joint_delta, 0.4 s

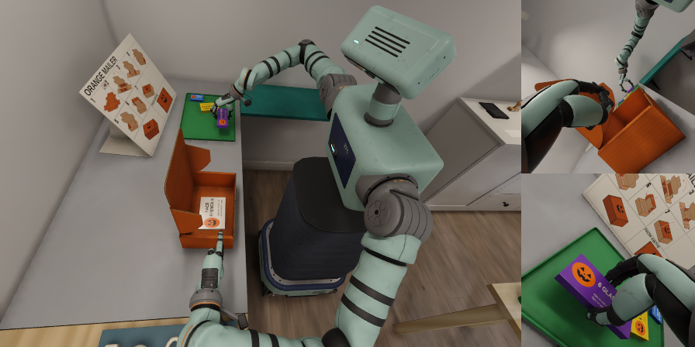R joints 13 89 -15 122 69 -59 64, 466 -381 821, 0 0 -100, 100 1 0, 40, tips 13 12 105, 18 65 105, 4 65 105. L joints 29 51 -3 91 157 -99 -44, 467 237 882, 0 -65 -76, 0 76 -65, 0, tips 27 -66 79, 24 -92 102, 5 -33 53. Torso joints 173. Base. Camera 454 449 1486, -16 -61 -78, -99 7 14

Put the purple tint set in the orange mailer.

R596452447576501349626485t501516497i500489498m500493499 L500500500499500500500500t501500501i500500500m500500500 B500500500
